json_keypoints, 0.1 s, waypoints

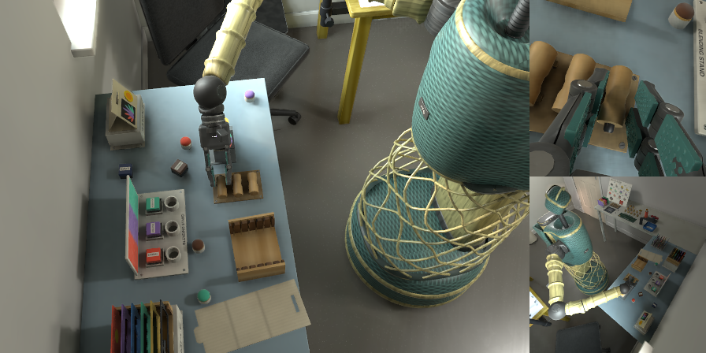R 759 31 39, 4 71 -71, 100 -6 0, 30. Camera 763 769 1240, -9 -51 -85, -98 18 -1
{"arm": {"points": [753.6, -54.3, 123.7, 733.6, 32.1, 39.1, 783.4, 29.2, 39.1]}}

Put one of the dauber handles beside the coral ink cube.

{"arm": {"points": [753.0, -54.4, 124.9, 738.2, 31.6, 40.1, 778.1, 29.2, 40.1]}}
